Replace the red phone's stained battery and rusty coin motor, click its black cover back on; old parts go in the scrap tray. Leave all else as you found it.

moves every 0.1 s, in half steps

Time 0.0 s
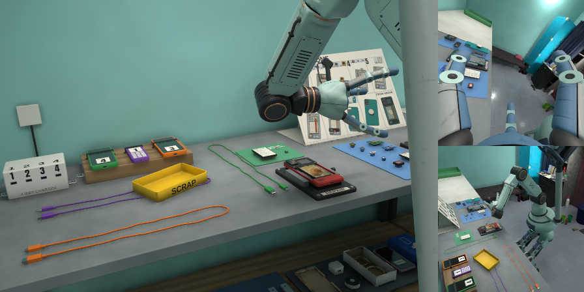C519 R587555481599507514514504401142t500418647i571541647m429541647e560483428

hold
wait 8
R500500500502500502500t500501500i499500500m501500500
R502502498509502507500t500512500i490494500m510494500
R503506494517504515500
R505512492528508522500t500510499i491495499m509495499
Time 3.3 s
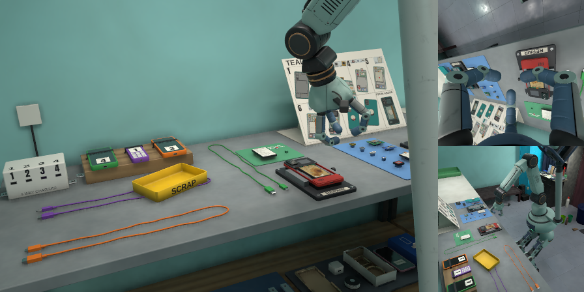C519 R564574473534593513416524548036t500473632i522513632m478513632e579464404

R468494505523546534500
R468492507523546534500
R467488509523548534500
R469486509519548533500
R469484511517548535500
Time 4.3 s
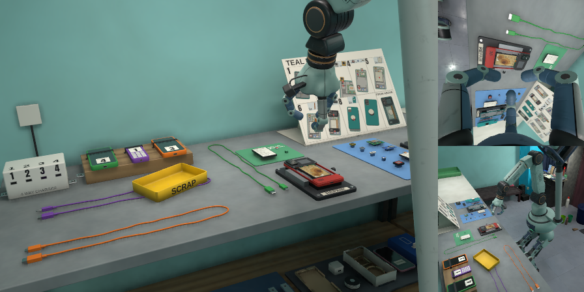C519 R547564480493594534494465594038t500473632i523514632m477514632e586460392

R479470514511548539500
R481468514509546539500
R483468515507546540500
R485468515507544538500
R489468513507538534500
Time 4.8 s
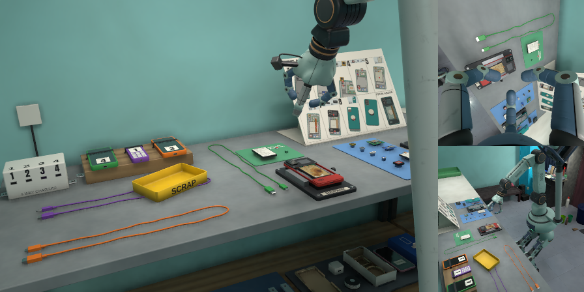C519 R542555484478585548546466582038t500473632i523514632m477514632e589459386

R493474511504530528500
R495482508504522522500
R496490504
R498496500500502504500
R500500500500500500500
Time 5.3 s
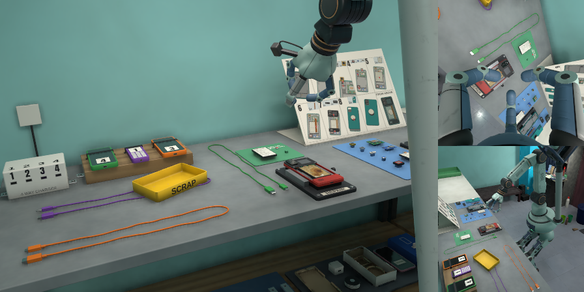C519 R541551486474581553561471574038t500473632i523514632m477514632e591459383

hold
hold
B501500499
B510501495
B524501487
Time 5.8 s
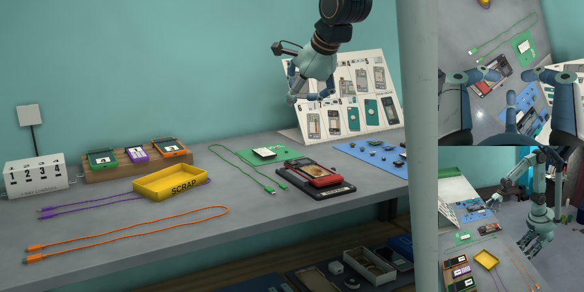C519 R541551488474581554561471573038t500473632i523514632m477514632e590459384

B537501481
B540501479
B533502483
B515501492
hold
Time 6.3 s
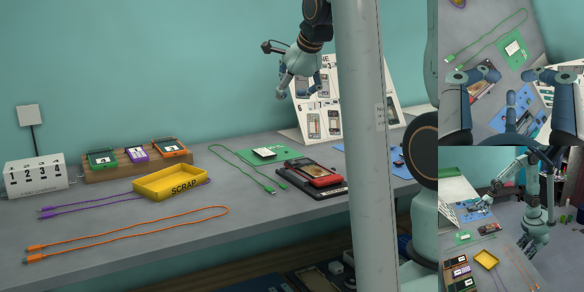C519 R539552505478581554565471570038t500473632i523514632m477514632e582459399

hold
hold
hold
hold
hold
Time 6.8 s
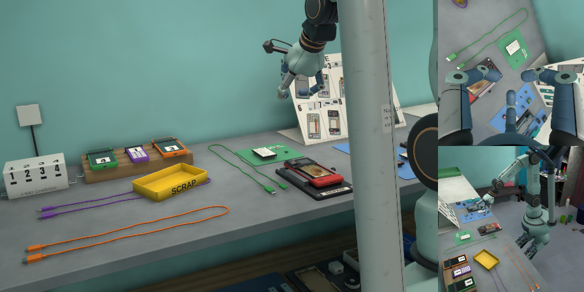C519 R540552504478581554565471570038t500473632i523514632m477514632e583459399

hold
hold
R500504500
R500512500e500512500
R500526500e500526500
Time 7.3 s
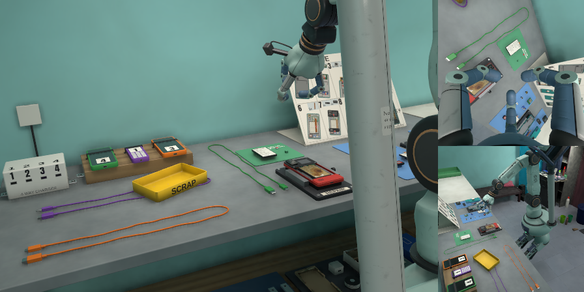C519 R540553504478581554565471570038t500473632i523514632m477514632e583460399

R500540500e500538502
R500548502e498542506
R498552502e497544506
R498548500e498544502
R500540500e500544500
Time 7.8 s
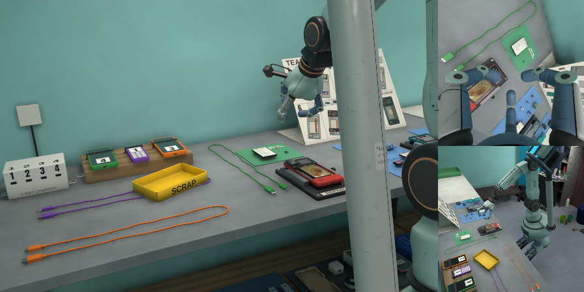C519 R539566504478581554565471570038t500473632i523514632m477514632e582471400

R502540500e500544498
R500540500e500544498
R500542500e500544500
R500538500e500544498
R500534500e502542496
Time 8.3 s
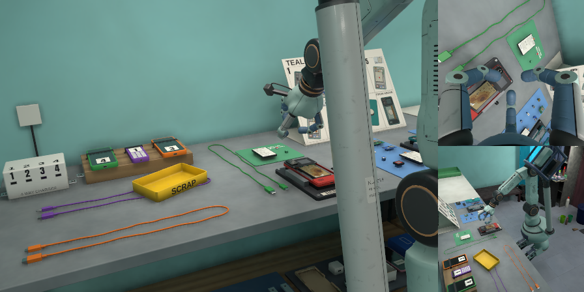C519 R540578504478581554565471570038t500473632i523514632m477514632e582482400

R500536500e502542498
R500534500e502540496
R500530498e503540494
R502520498e503530492
R502508498
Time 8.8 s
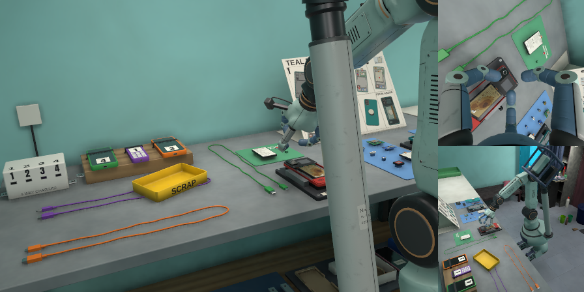C519 R540585504478581554565471570038t500473632i523514632m477514632e583493398

hold
hold
hold
hold
R500500500496502498500
R500498502492506499500
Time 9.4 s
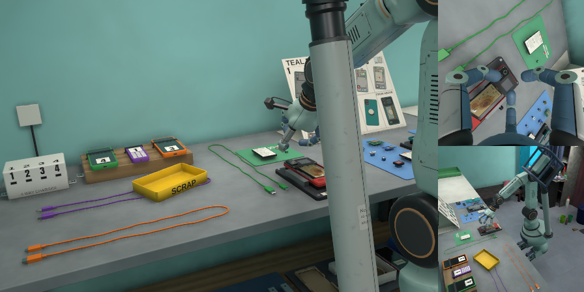C519 R540585504478582554565471570038t500473632i523514632m477514632e583493398

R498498504488512497500
R500500504484516495500
R500502506479520494500
R500502506477524494500
R503504508477524494500
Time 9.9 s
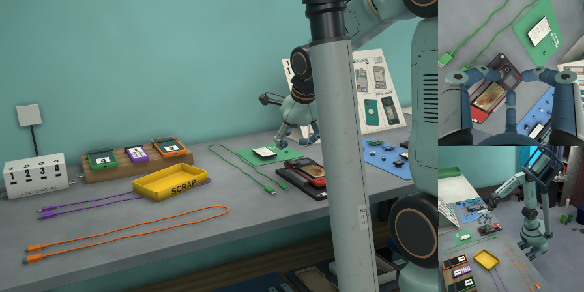C519 R540585505490590542575479563038t500473632i523514632m477514632e581494405

R503508508475524492500
R501512508475522492500
R501514508475522494500
R503518508475524494500
R501522508475522494500
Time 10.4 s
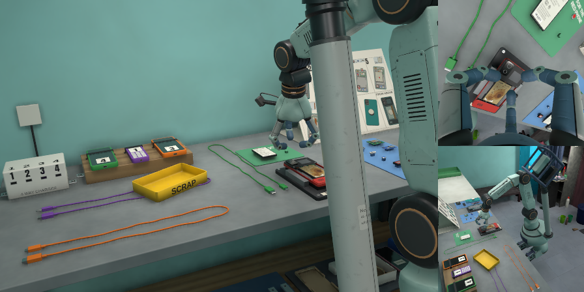C519 R541589506503598521586487549038t500473632i523514632m477514632e574497419

R501526508479520494500
R500530506481518493500
R500530504486514495500
R500524502492508497500
R502514500496504500500
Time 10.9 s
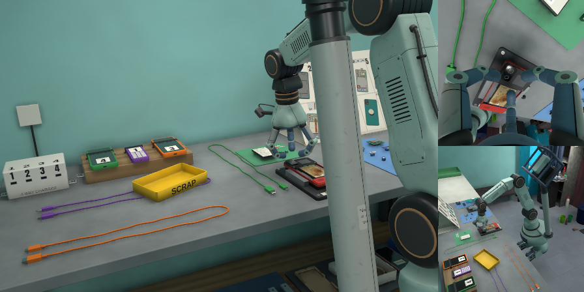C519 R542596507510599505592489537038t500473632i523514632m477514632e569501430

hold
R500500500500500500500
hold
R500502500
R500514502
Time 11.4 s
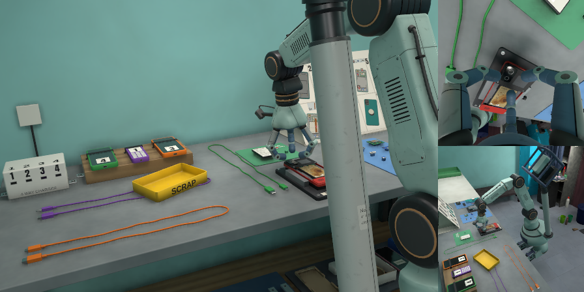C519 R542597507509599504592490537038t500473632i523514632m477514632e569501430

R500524502500500498500
R500524500
R500518500
R500510500
hold
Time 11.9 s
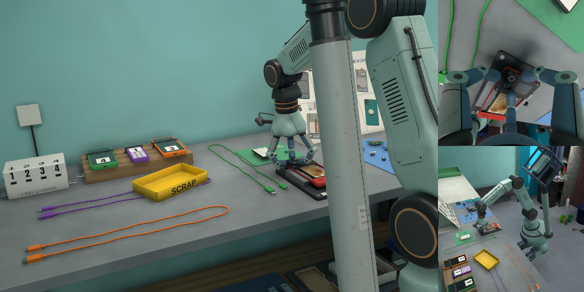C519 R542602507510599504592489537038t500473632i523514632m477514632e568502432

hold
Rt500506500i496498500m503498501
hold
Ri496497500m504498500
Rt500499500i496497500m504497500
Ri499499500m500499500
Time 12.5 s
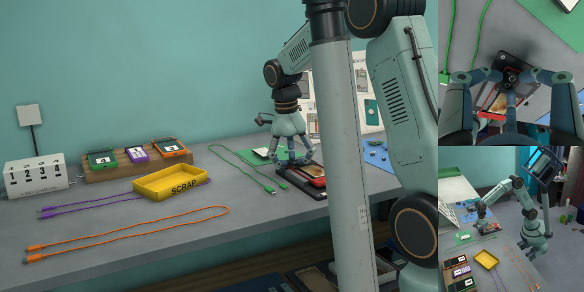C519 R542601507510599504592489537031t500476633i520511633m480512633e568502432

Rt500502498i496498498m504497498
R500502500t500504498
R500500500i495498498m505497498
R500498500i496497498
hold
R500496500t500504498m506497497
Rt500505498i495497497m506496496
Ri494496496m507496495
R500496500t500506497i493496496
Rm508495495
R500494500t500507496i492495495m509494494
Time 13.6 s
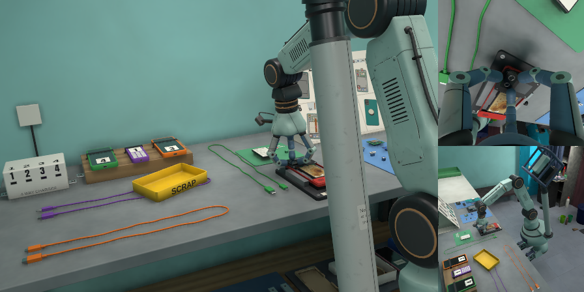C519 R542601507510599504592489537030t500476633i519511633m480511633e568502432

Ri491494494m510494493
hold
R500500500t500509495i490494493m511493493
hold
R500498500i489493493m512493492
R500496500
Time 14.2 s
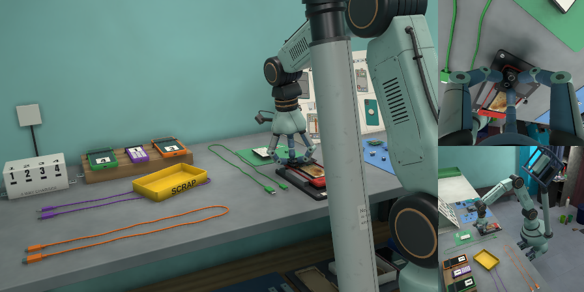C519 R542600507510599504592489537030t500476633i519511632m480511633e569502432

R500496500
R500494500
R500490500
R500488500
R500488500
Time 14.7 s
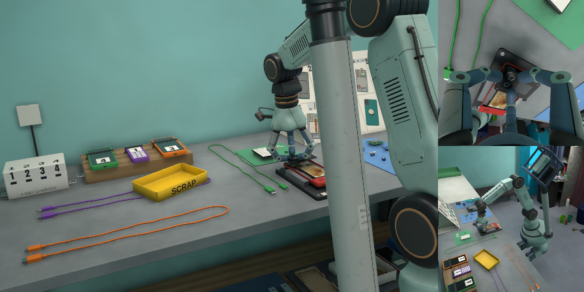C519 R542598507510599504592489537030t500476633i519510632m480511633e569501431

hold
hold
R500500500
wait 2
R500496500504500502500t500508495i491495494m510494493
R502494502510500505500t500508496i491495495m509494494
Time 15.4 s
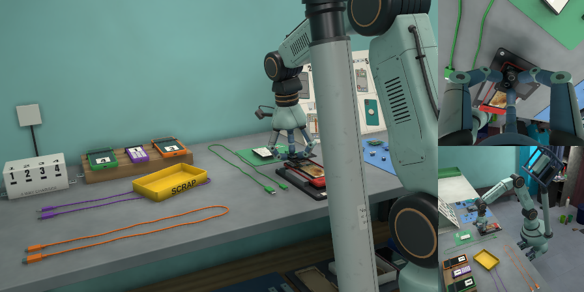C519 R542596507509599506592489537030t500476633i519510632m480511632e569501430

R506492503519500507500t500507496i492495495
R510490505523500508500m508495495
R513490511527500510500i493496496
R520490518533500511500
R528490528535500509500t500506496
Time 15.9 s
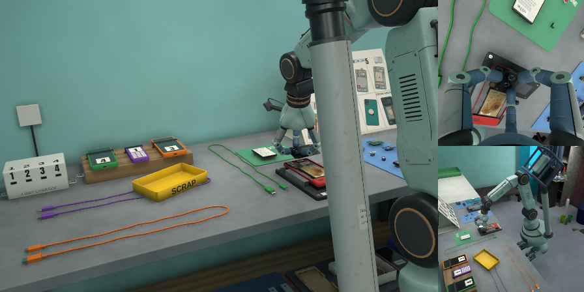C519 R545594511501595531593488534030t500476633i519511632m480511633e574497420

R537492537531500508500
R549500554518500503500m507495495
R556508566504500496500t500506497
R551518564485500491500
R538524549471500490500
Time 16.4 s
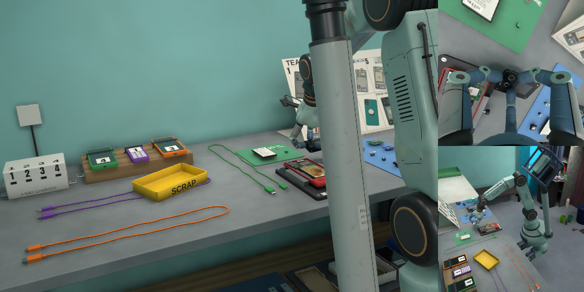C519 R558596526502594534593486534030t500476633i519510632m480511632e574498425

R527526536467500493500
R520528526467500493500
R514528519469500494500
R507528513474500496500
R505528508482500497500
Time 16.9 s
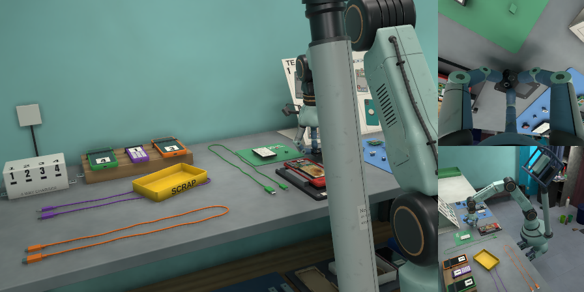C519 R563604531507600506592491537030t500476633i519510632m480511632e571508445

R502528504492500499500
R500522500
R500516500
R500508500500500500500
R500502500
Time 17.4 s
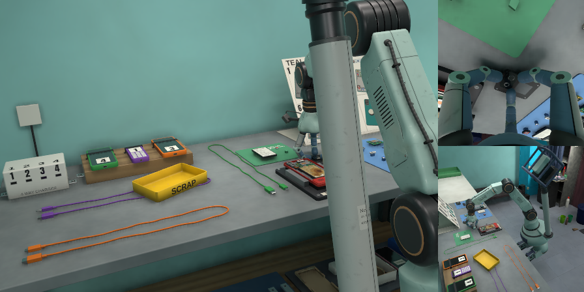C519 R563608532507600504592492537030t500476633i519510632m480511632e571511449

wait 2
R500498500t500503498i497498498m504497498
Rt500501500i499500500m501500500
R500498500t500498500i502501500m498501500
R500496500t500495500i504502500m496502500
R500490500t500491501i510506502m491505502
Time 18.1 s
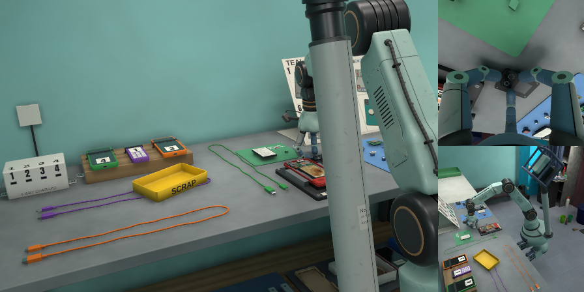C519 R563607532507600504592492537036t500472633i521512633m478513633e571511449

R500484500t500490504i511507505m490506505
R500478498506498502500i508505504m493504504
R500476494512496501500t500497502
R497476486522494502500
R494478480531490506500
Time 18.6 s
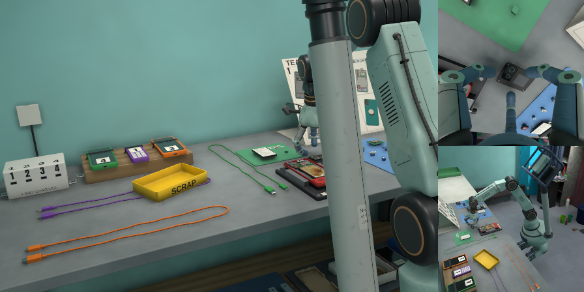C519 R562601530505598517591489539054t500464637i530518637m470517637e571506442

R494480472535488505500
R493482466535486505500
R488482457533484505500
R486482447530482504500
R478486430522474500500
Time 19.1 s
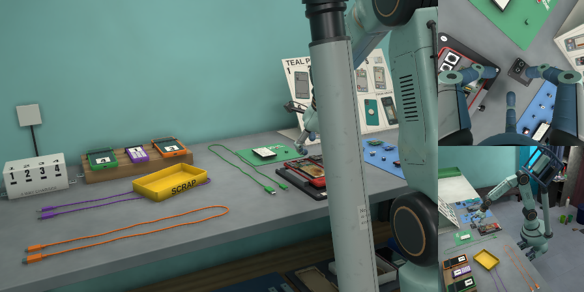C519 R559596519496589546585479548055t500464637i530518637m470517637e575496419

R473488414510470497500
R475494420494472495500
R478500432479474492500
R480504447469478490500
R485504459465482491500
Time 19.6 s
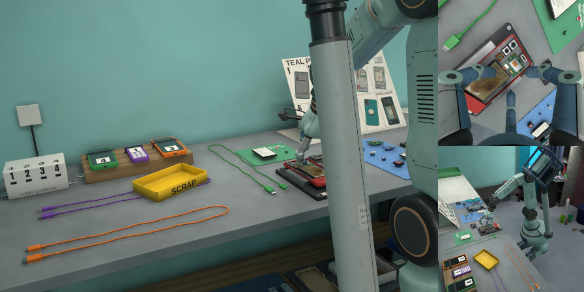C519 R553595500492594533569482570055t500464637i530518637m470517637e579494405

R490504473467486491500
R491502483471488492500
R495504490477492494500
R498504496484494495500
hold
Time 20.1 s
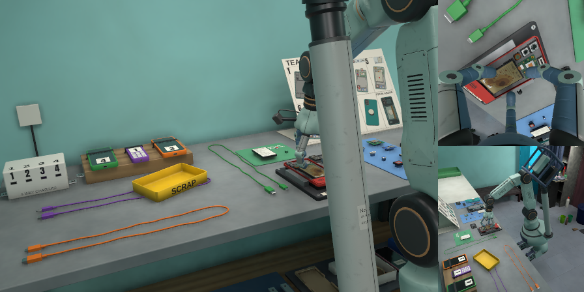C519 R551596496496599512562493578055t500464637i530518637m470517637e577495413

hold
hold
R500512498498498500500
R502524498496498502500
R502526500
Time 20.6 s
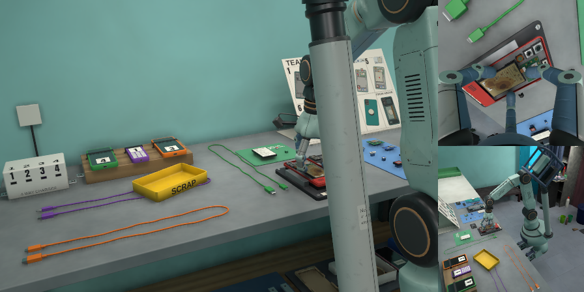C519 R552600496495599510562495579055t500464637i530518637m470517637e576495415

R500518500500500500500
hold
R500504500
Rm499500500
R500502500
Rt500503499i495497496
Rt500512496i490494495
